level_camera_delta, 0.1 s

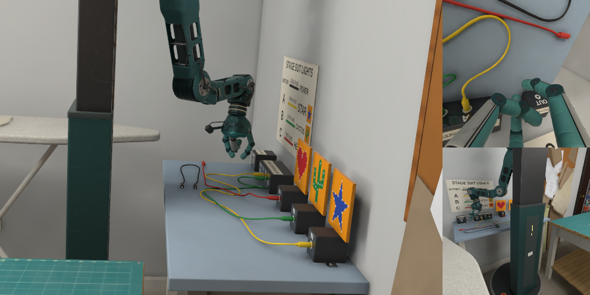R 84 424 1868, 10 93 35, 26 -36 90, 30, tips 0 30 106, 17 10 152, -17 10 152. Base. Camera 491, 2 21 98, 100 -7 0

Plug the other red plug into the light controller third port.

R498499500500500500499t500500500i500500500m500500499 B483500500
